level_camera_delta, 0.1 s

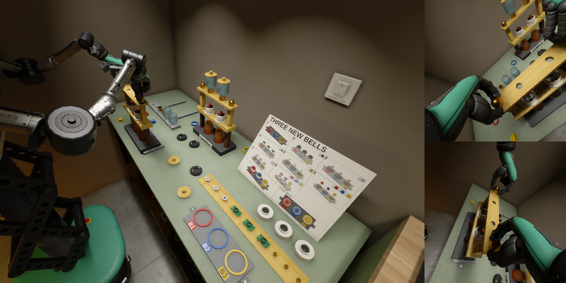R -302 393 773, 0 100 -1, -31 1 95, 22, tips 15 26 124, 24 61 125, 6 64 126, -10 40 66, -22 39 60. L -441 392 957, -1 100 1, -87 0 -49, 21, tips 16 -29 124, 24 -65 125, 6 -63 125, -10 -40 66, -22 -39 59. Base. Camera 1443, 3 62 78, 100 -4 0

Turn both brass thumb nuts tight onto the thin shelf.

R500500500500556499483t501510498i499498499m500497498r500500497l501500497 L500499501499555500484t501489497i499507498m499503499r500500497l501500497 B500500500
